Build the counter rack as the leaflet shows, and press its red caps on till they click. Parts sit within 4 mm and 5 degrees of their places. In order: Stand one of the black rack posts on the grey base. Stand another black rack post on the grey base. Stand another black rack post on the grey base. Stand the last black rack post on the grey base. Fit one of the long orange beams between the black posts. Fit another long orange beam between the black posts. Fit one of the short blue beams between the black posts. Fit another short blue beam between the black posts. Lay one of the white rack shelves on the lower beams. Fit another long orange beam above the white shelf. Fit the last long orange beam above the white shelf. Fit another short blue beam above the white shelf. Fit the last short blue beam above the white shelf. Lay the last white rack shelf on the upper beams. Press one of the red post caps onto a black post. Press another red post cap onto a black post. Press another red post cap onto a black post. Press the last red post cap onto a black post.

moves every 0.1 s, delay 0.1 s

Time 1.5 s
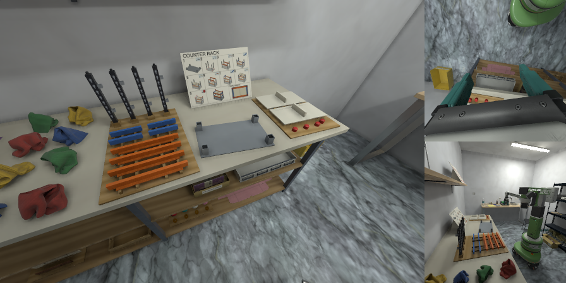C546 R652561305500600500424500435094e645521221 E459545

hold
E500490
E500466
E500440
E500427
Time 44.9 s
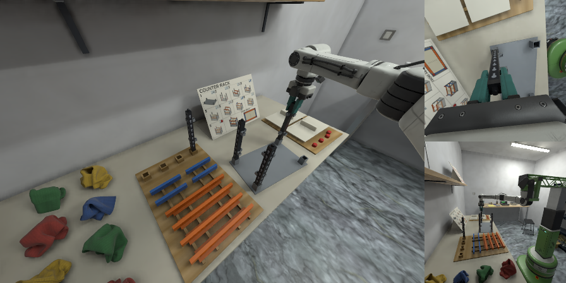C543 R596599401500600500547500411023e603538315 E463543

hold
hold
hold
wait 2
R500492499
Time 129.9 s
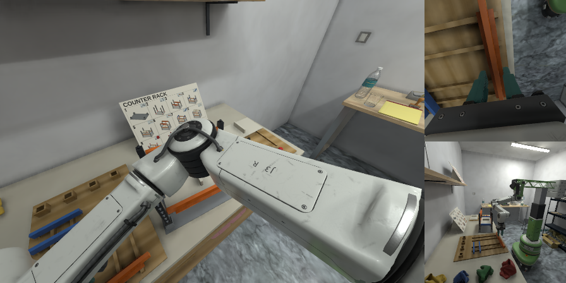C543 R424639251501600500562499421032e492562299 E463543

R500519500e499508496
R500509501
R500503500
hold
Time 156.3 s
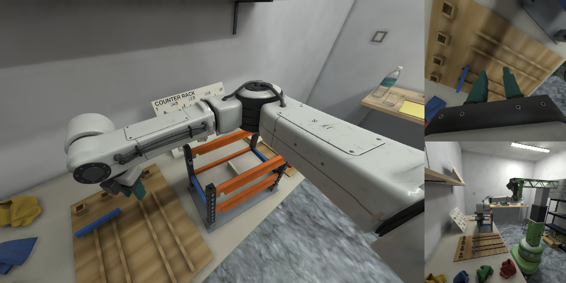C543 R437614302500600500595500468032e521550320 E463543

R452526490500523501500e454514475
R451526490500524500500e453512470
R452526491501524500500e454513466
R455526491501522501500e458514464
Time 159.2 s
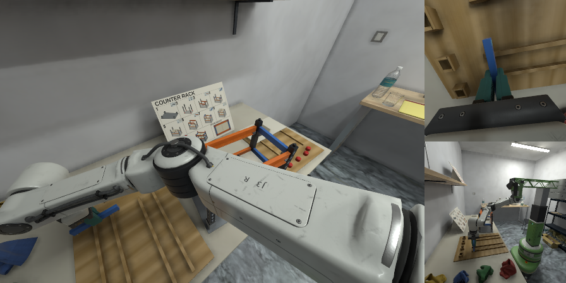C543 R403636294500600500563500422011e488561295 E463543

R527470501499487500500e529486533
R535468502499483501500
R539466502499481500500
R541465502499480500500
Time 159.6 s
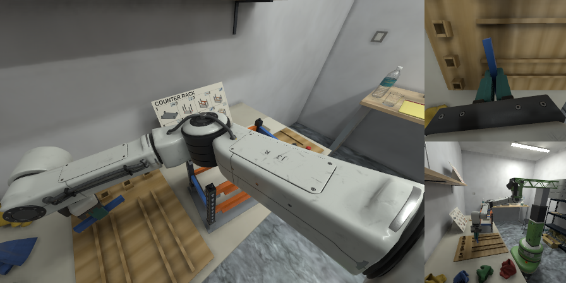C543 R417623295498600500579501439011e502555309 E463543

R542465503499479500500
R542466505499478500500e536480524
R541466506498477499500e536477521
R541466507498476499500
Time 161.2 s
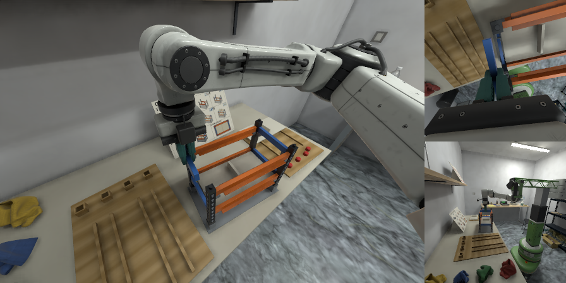C543 R487578311503600494589500545011e571529326 E463543

R508513503500498500500
R501511500
hold
hold
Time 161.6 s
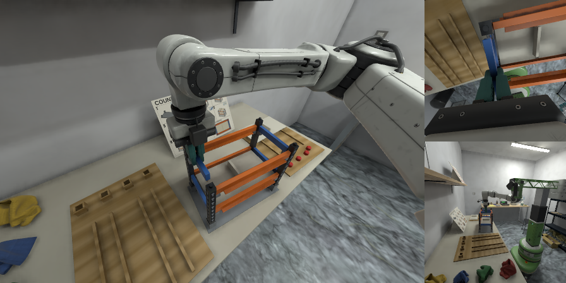C543 R490582311503600494588500547011e573530326 E463543

hold
R500501501500499500500
R501503501
R501505500500499501500
R500506500
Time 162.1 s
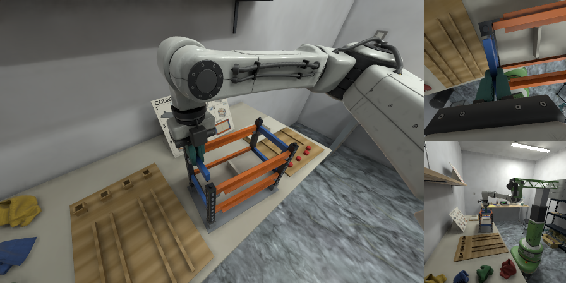C543 R490583312503600494588500548011e573532326 E463543

R499505501
R498503502
R499505502
R500508501
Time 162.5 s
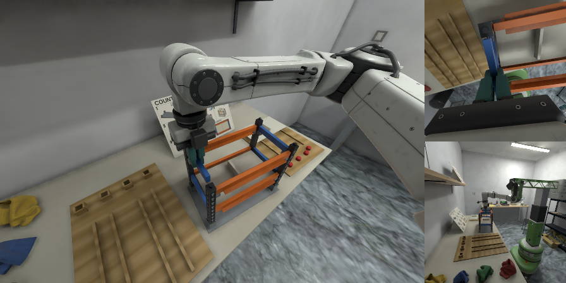C543 R489585312502600494588501548011e573533326 E463543

R501512499503500501500
R501514498506500503500
R500513499
R500510499e503503500
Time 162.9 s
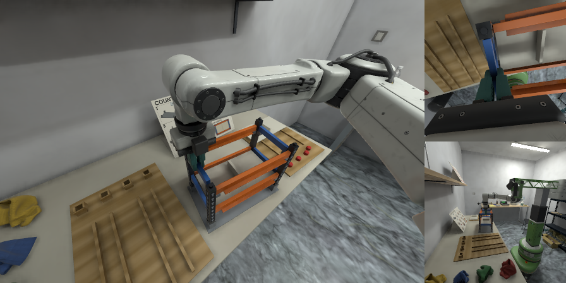C543 R490590312500600499588500548011e575537326 E463543

R500507500
R501506500
R500506500
R500506500
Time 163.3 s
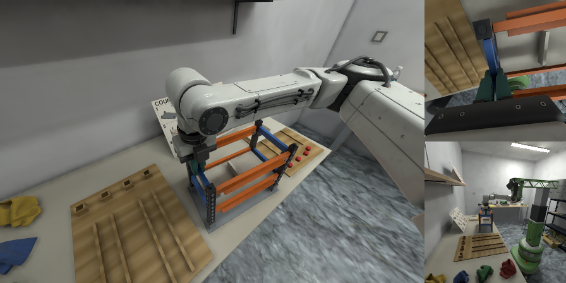C543 R490595312500600499588501548011e575539326 E463543

R500505500
R500504500
hold
hold
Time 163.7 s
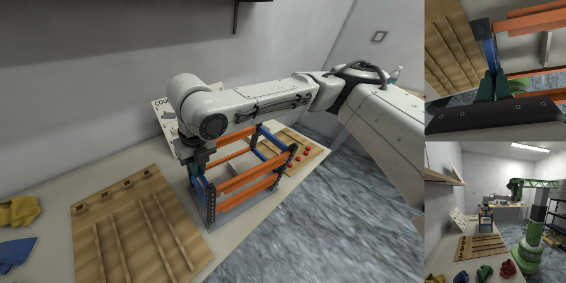C543 R489596312500600500588500548011e575540326 E463543

R500500499500500500515
hold
R500500500
hold
hold
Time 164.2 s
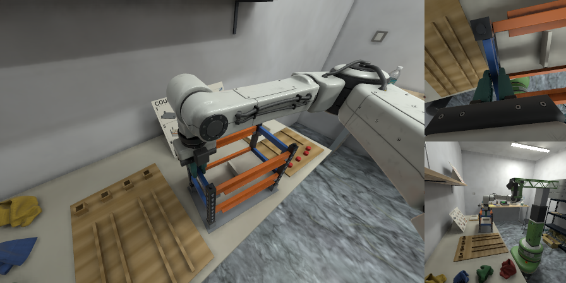C543 R489596312500600500588500548025e575540326 E463543

hold
R500493500
R500481500
R501474503500500500510
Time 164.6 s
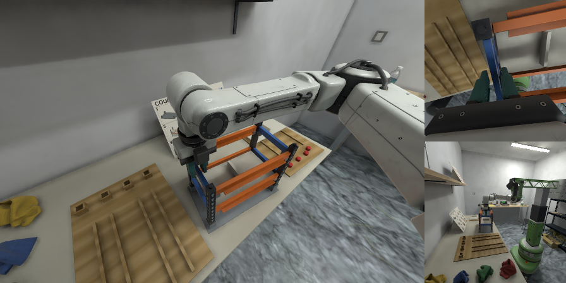C543 R489593312500600500588500548026e575538326 E463543

R502474509
R505478521
R509480536
R511485547501500500500e514490496
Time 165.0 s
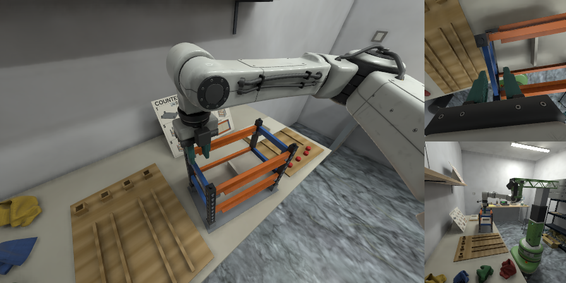C543 R492583321499600500588501548036e578533325 E463543

R511492551502499501500e512497497
R511503552505498503500e512505497
R510515551507498504500
R509526548508498505500
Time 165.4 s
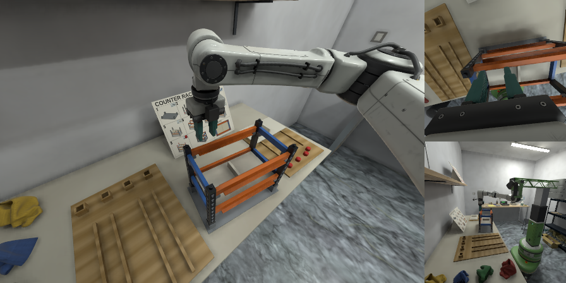C543 R496584343496600505587501550036e583534324 E463543

R507531544508498505500
R506535541508498504500
R504538539506498503500e502522498
R503540537504499502500e497521499
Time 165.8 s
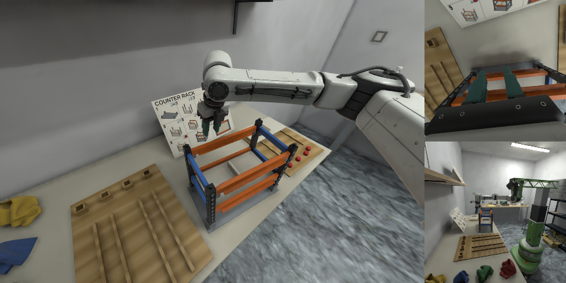C543 R499598361490598515585501552036e586544322 E463543

R502541536504499502500e493522500
R501542534
R501542533503500502500
R501537529
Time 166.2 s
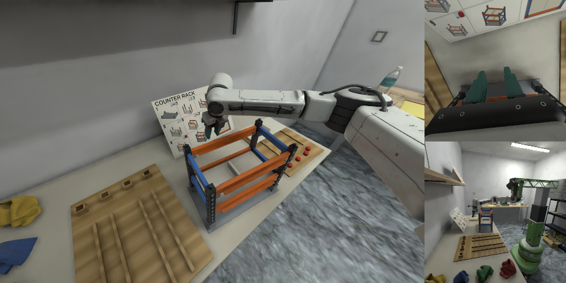C543 R500616376488598518585501553036e582554322 E463543

R500528521502499501500
R499517512
R500508505
hold
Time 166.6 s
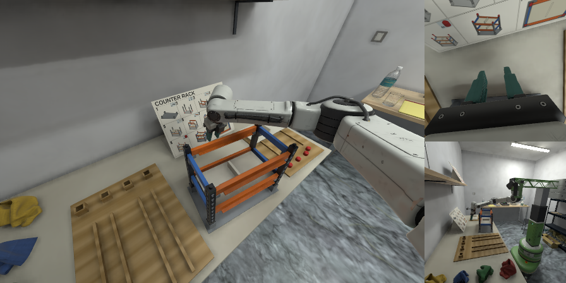C543 R501624382487597519584500554036e579558322 E463543

R499500499
hold
hold
hold
hold
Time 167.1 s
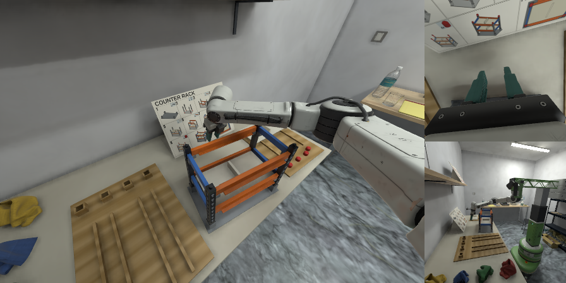C543 R501624382487597520584500554036e579558322 E463543

R499500499
hold
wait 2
B500498500
B498494500
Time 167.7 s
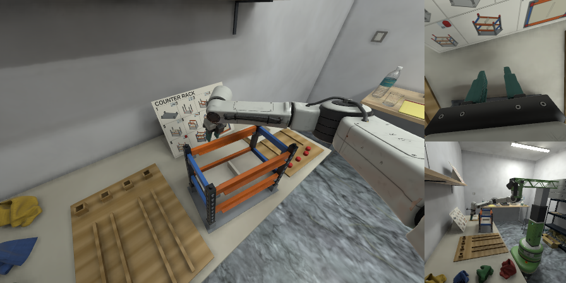C543 R500624382487597520584500554036e579559322 E463543

B496487500
R501499500 B495480500
B493474500
B491468500
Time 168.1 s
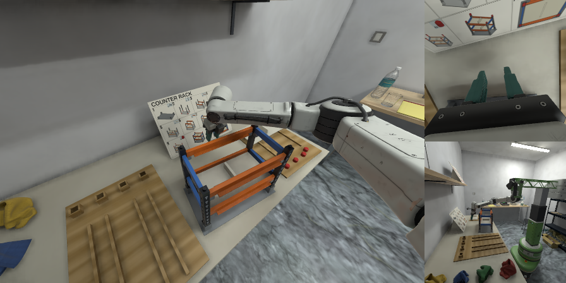C543 R500624382487597520584500554036e581558323 E463543

B490463501
B489458501
B488454500
B487452500
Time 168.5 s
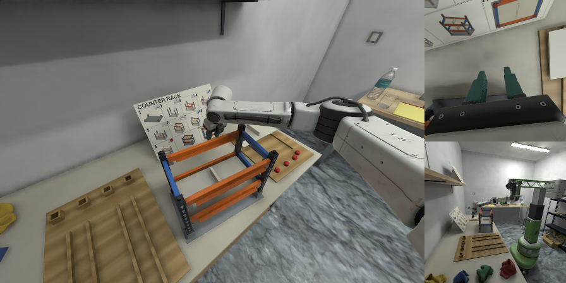C543 R500624382487597520584500554036e582558323 E463543

B487450500
B487449500
B486449500
B486450500
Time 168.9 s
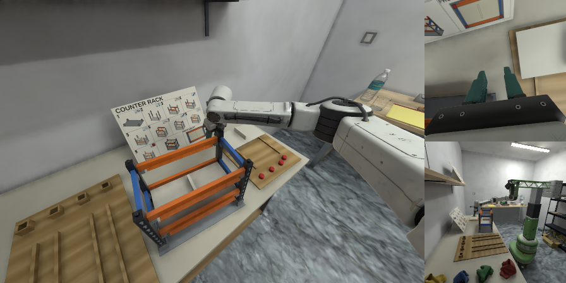C543 R500624382487597520584500554036e582558323 E463543

B487452500
B488455500
B489459500
B490463501
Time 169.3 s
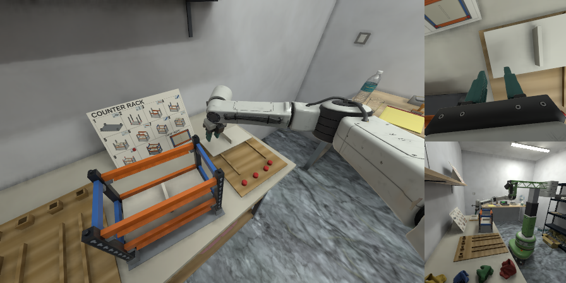C543 R500624382487597520584500554036e581558323 E463543

B492468501
B494474500
B495481499
B496488500
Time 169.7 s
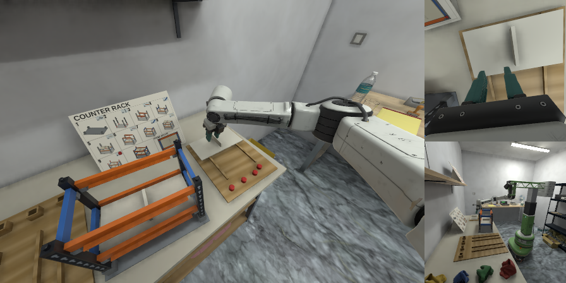C543 R500624382487597520584501554036e580558322 E463543

B498494500
hold
hold
hold
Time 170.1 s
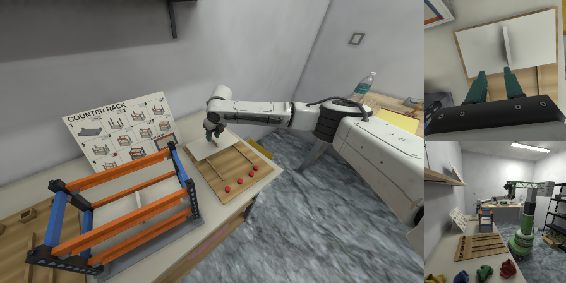C543 R500624382487597520584500554036e579558322 E463543

hold
R501503512
R503507524501500501500
R503511531502499502500
R503513531504499502500
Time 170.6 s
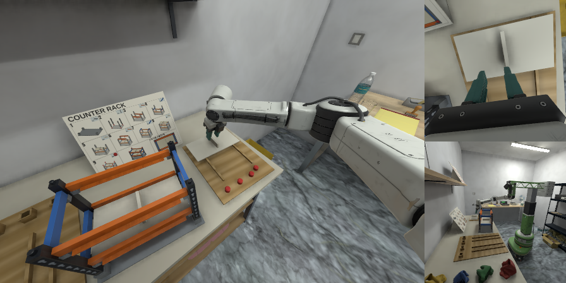C543 R501626388486597520584501554036e575560323 E463543

R501515524504499502500
R501515515
R501510507
R500504503501500500500
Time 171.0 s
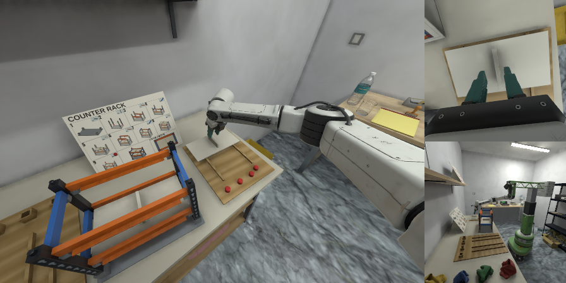C543 R502633397484596523584501555036e571563323 E463543

R500500500
hold
E502500
E519500
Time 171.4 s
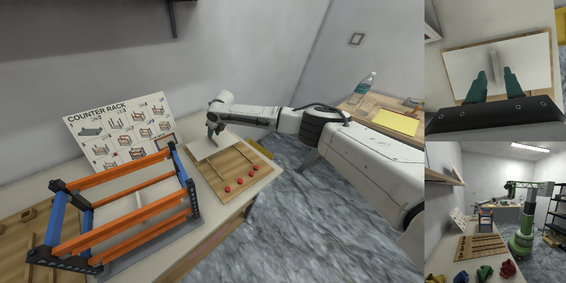C543 R502633397484596524584500555036e571563323 E463543

E548500
E581500
E605500
E611500
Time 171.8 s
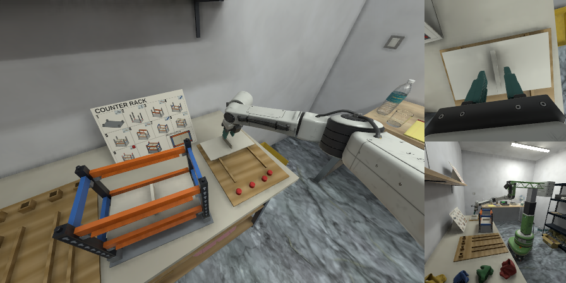C543 R540633393490596527594500535036e590563304 E476543

E598500
E567500
hold
hold
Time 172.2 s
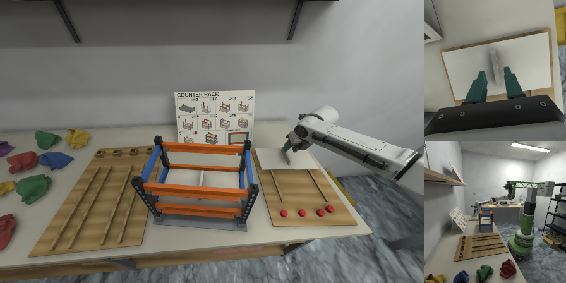C543 R600633364501596529600500496036e613563263 E498543

hold
hold
hold
hold
R500513500
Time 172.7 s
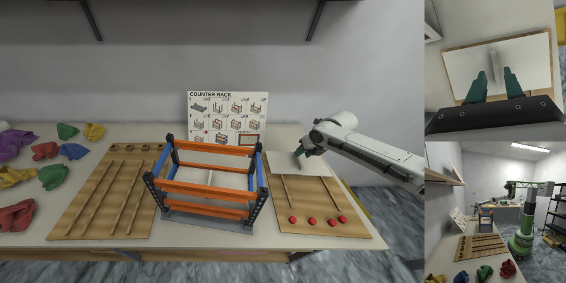C543 R604633361502596529600500493036e614563260 E500543

R500525500501500500500
R500528500
R500520500
R500511499
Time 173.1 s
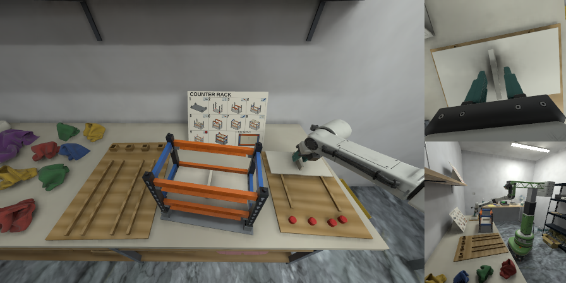C543 R604644361502595530600500493036e611569260 E500543

R500504499
hold
R500500500500500500464
hold
R500499500
hold
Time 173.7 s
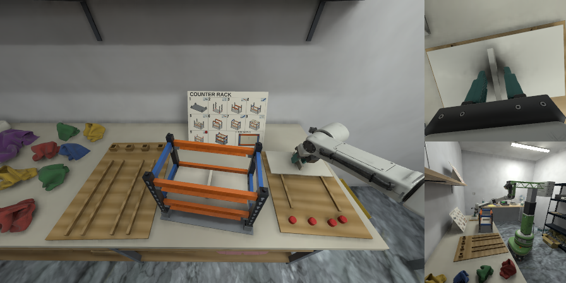C543 R604644361502595530600500493036e611569260 E500543

hold
hold
hold
hold
